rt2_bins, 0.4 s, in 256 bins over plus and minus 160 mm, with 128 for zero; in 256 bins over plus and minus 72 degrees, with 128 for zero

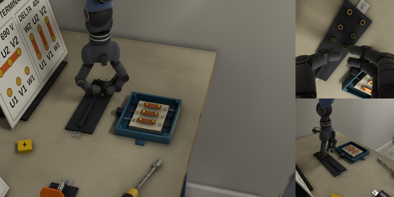R 832 -156 841, 0 0 -100, -55 -83 1, 13, tips 0 -19 159, 15 17 160, -15 17 160. Base. Camera -25 680 1718, 50 -62 -60, -77 -64 2

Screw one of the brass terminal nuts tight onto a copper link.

0 130 128 115 128 128 128 233 128 128 128 128 128 128 128 128 128 128 128 128
